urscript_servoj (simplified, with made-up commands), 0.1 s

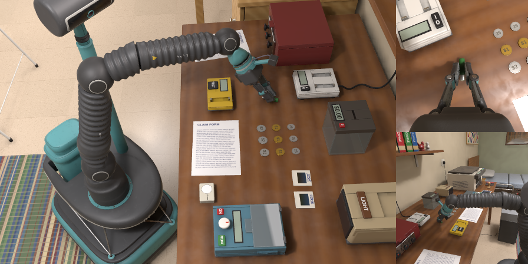R joints -59 8 86 -25 56 43, 439 476 22, 55 26 -79, 42 -91 0, 12. Torso joints 66. Camera 946 -276 971, -47 41 -78, 71 70 -7
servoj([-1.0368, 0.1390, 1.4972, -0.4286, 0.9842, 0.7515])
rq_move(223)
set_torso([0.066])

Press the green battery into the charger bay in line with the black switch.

servoj([-1.0355, 0.1417, 1.4669, -0.4206, 1.0088, 0.7367])
rq_move(255)
